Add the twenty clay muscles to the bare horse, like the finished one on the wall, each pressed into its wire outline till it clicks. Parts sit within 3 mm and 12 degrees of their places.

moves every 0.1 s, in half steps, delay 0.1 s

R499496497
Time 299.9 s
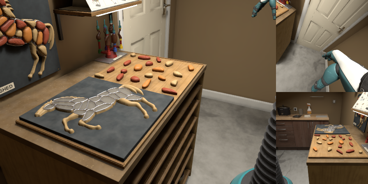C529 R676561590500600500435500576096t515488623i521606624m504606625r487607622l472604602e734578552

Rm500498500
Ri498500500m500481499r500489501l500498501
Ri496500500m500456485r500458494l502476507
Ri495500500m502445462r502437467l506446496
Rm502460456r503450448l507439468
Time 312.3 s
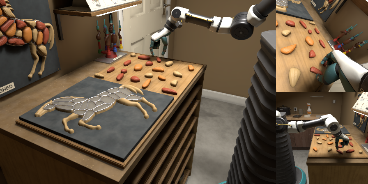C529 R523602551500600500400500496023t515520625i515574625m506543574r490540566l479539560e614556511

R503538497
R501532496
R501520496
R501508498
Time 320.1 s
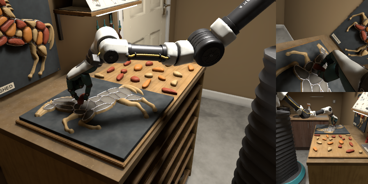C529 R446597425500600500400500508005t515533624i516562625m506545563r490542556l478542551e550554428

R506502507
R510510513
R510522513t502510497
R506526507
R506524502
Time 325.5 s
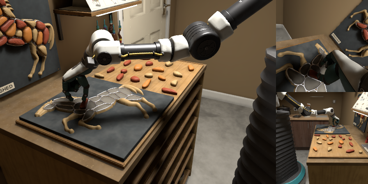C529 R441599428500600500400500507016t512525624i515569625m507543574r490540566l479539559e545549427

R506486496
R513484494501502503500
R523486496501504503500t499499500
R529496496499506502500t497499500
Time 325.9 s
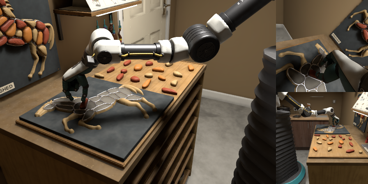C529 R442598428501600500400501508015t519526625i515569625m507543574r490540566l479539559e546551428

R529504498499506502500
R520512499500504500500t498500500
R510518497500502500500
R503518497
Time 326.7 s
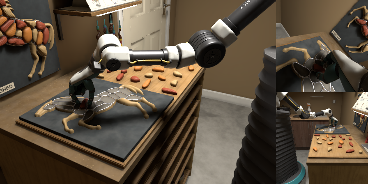C529 R447603428500600500401500511015t516525625i515569625m507543574r490540566l479539559e551556429

hold
hold
Rt500506500i501491501
hold
Rt499506500i500495500
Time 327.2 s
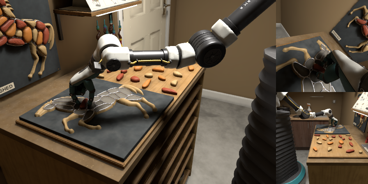C529 R446603428500600500401500511014t516527625i515567626m507543574r490540566l479539559e551556429

Rt499503499i500496499
Rt500506498i501492498m500500499r500500499l500500499
R503492499t501510496i502488496m500500497r500500497l501500497
R503486499t501511497i502488496
R503480499t501511497i502487496m500500497r500500497l501501497
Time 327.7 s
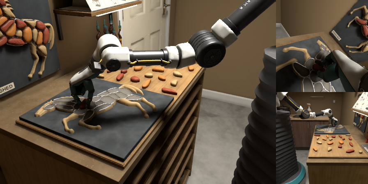C529 R446603428500600500401500511006t515532624i516561626m507543573r490540565l479539558e551556429

R503468499m500500497r500500497l501500498
R504454500m500500497r500500497l500500498
R504456500t500502500i500501500m500500497r500500497l500500498
Rt499495502i498509503m500500505r500500505l500500504
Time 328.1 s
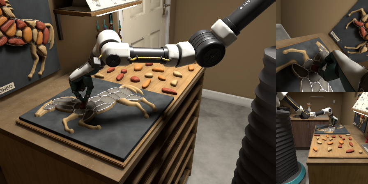C529 R447598428500600500401500511000t516539622i517551623m507543569r490540561l479539555e551555430

Rr499501504
Rr499501504
Rr500500502l500500502
R504494501t500494500i499505499
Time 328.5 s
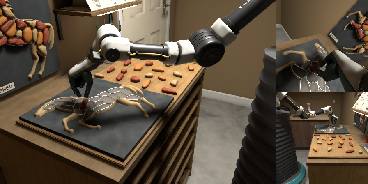C529 R447595428500600500401500511002t515535624i516560626m507543573r490541565l479539559e551555430

R508492512t500486500i499513499
R515490527500502500500
R526488555500504500500
R535488580500506500500
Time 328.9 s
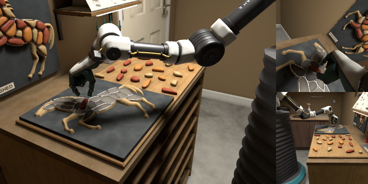C529 R447594430500600500401500512018t515524624i515570625m507544574r490540566l479539560e552556432

R544488603500508500500
R547490611500508500500
R550490614500508500500
R549492611500508500500
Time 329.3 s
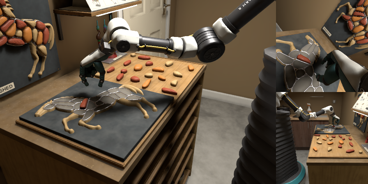C529 R454593448500600500401500516022t515521624i515573625m507544574r490540566l479539560e558557448

R549494611500508500500
R548498613500508500500
R547500611500508500500
R545504605500508500500
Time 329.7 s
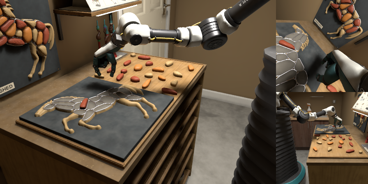C529 R463593469499600500402499522023t515521624i515573625m507544574r490540566l479539560e568552470

R541516593500508500500
R537528583500506500500
R530532567500504500500
R522528554501504498500
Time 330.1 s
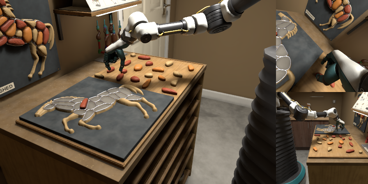C529 R471596488499600500404499526023t515521624i515573625m507544574r490540566l479539560e576542486

R516522532
R509518516
R505510504
hold
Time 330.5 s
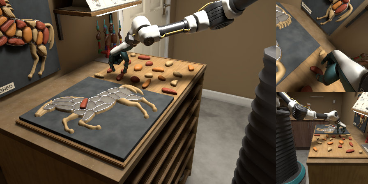C529 R474601496500600500404500528023t515521624i515573625m507544574r490540566l479539560e578540488

hold
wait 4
R499496497
hold
hold
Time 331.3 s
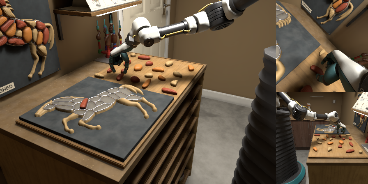C529 R474602496500600500404500528023t515521624i515573625m507544574r490540566l479539560e578541488

hold
R504506501
R505514504
R506524502
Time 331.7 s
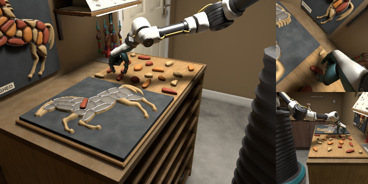C529 R474603496500600500404500528023t515521624i515573625m507544574r490540566l479539560e578541487

R502526501
R501522498
R501514498
hold
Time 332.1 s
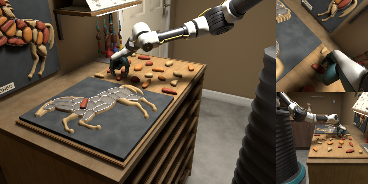C529 R474608497500600500404500528023t515521624i515573625m507544574r490540566l479539560e577545485

hold
hold
Rt500506500i500495500
Rt501502500i501499500
Rt501506499i501495499m500500499r500500499l500500499
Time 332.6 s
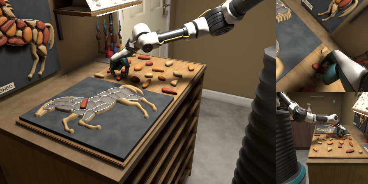C529 R474608497500600500404500528019t515523624i515571625m507543574r490540566l479539560e577545484

Rt500504500i500496500m499500501r499500500l501500500
Ri500493501r499500500l500500501
Ri500498501m500500501r500500501l500500501
Rt500503500i500496500
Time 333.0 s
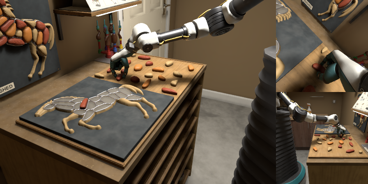C529 R474608497500600500404500528013t515527624i515566626m506543574r490540566l479539560e577545484

Rt500501500
Rt500505499i500493498m500500498r500500498l500500498
Rt501509498i502489497m500500497r500500497l501500497
Rt501511497i502489497m500500497r500500497
R501486498t501512497i502489497m500500497r500500497l501501497
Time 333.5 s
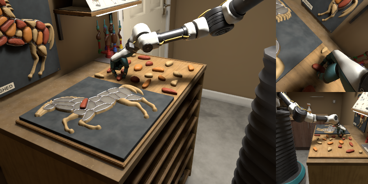C529 R474608497500600500404500528011t515528624i516564625m507543572r490540564l479539558e577545484

R501474498m500500497r500500497
R501460498m500500497r500500497l500500498
R503458497m500500497r500500497l500500498
R503462497
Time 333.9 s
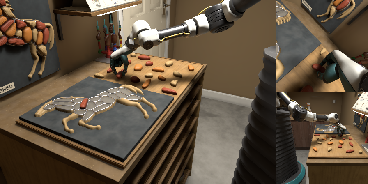C529 R474604497500600500404500528010t515528624i516564625m507544568r490540561l479540555e578543486

R503474499m500500497r500501497l500501498
R501484498
Rm500500497r500501498l500501498
hold
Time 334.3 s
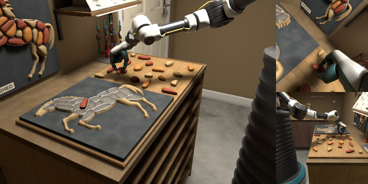C529 R474600497500600500404500528010t515528624i516564625m507544565r490541558l478541553e578539489

Rm500501498r500501499
hold
R500490494499502502500
R499478485499504502500r499501499l500501499
R495466462502510501500
R491462430502516501500
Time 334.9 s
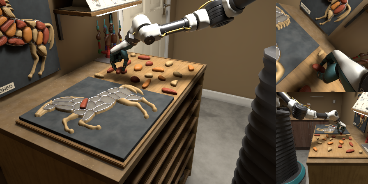C529 R474599496500600500404500529011t515528624i516564625m507545563r490542557l478541551e578538490

R487468401500524500500
R483478384500528500500
R481486377500530500500
R480492374500530500500
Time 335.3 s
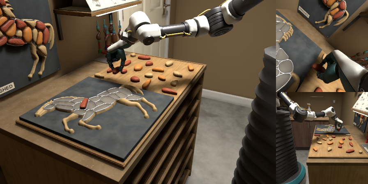C529 R472593480499600500409499542011t515528624i516564625m507545563r490542556l478542551e575548480

R481494372501530498500
R482498375501530498500
R482500375500530500500
R483502378500530500500
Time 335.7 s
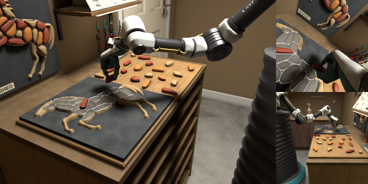C529 R468593457500600500419500559011t515528624i516564625m507545563r490542556l478542551e567562452

R485502385500528500500
R486502398500526500500
R490504415500522500500
R491504434502516501500
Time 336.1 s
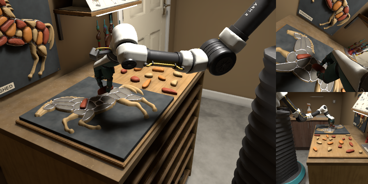C529 R465594434500600500432500573011t515528624i516564625m507545563r490542556l478542551e560563427

R495506453502510501500
R498506471500506500500
R501506485500504500500
R502504494
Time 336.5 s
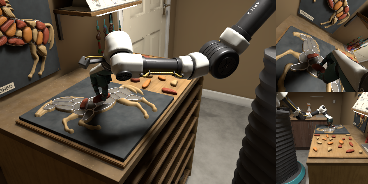C529 R463595424500600501438499579011t515528624i516564625m507545563r490542556l478542551e557560417

R501502496
hold
R503498499
hold
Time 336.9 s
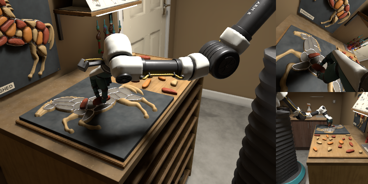C529 R463597424500600501439500579011t515528624i516564625m507545563r490542556l478542551e557560416

hold
hold
Rt502512497i501490497r500501500
R504494501
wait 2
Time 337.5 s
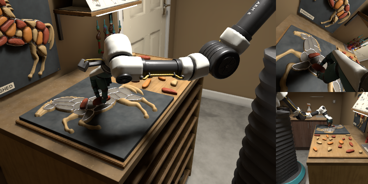C529 R463597424500600501439500579011t516528624i515564625m507545563r490543556l478542551e557560416

hold
R503506497
R505516498497498501500
R505524498
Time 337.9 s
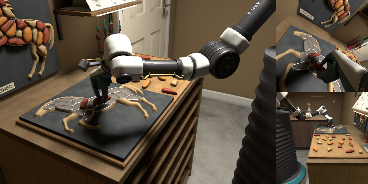C529 R463597424500600501439500579011t516528624i515564625m507545563r490543556l478542551e558560417

R504524500
R503520499
R503512497
R501502498
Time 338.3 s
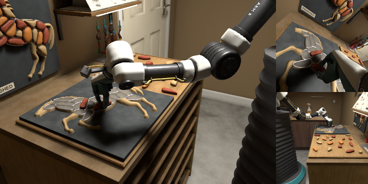C529 R463602424500600500438500579011t516529624i515564625m507545563r490543556l478542551e559561417

hold
hold
Rt501508498i501491498
Rt500503499i500497499
Rt500499500i500501500
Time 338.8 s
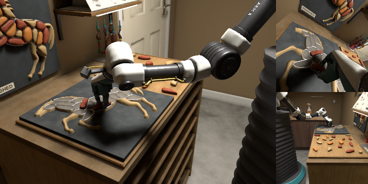C529 R463603424500600499438500579011t516529624i515565625m507545563r490543556l478542551e559561417

R504498500t500497500i500503500
Rt500495500i500504500
Rt500496500
Ri500502500m500500502r500499501l500499501
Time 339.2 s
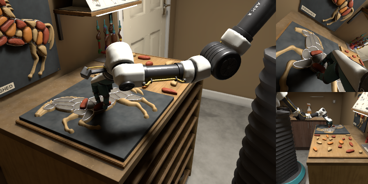C529 R464603424500600499438500579015t516526624i515568625m507545563r490543556l478542551e559561417

Ri500501500m500499506r500500503
R501494498i500501500r500498506l500499504
R501484498m500500506r500499503l501497505
R503472499m499500506r500497504l501498506
